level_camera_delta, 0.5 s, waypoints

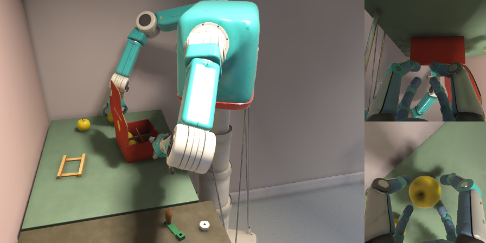R -332 684 1406, -26 89 38, 33 45 -83, 68, tips 0 -41 123, 41 0 123, 0 41 123, -40 0 123. L -86 628 1014, -30 52 80, -52 61 -60, 25, tips 0 20 123, 20 0 123, 0 -19 123, -20 0 123. Base. Camera 733, 0 46 89, 100 0 0

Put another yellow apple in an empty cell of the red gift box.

R497509504501499500496t500504500i495500500m500496500r504500500 L500500500500500500501t500500500i500500500m500499500r500500500 B500500500
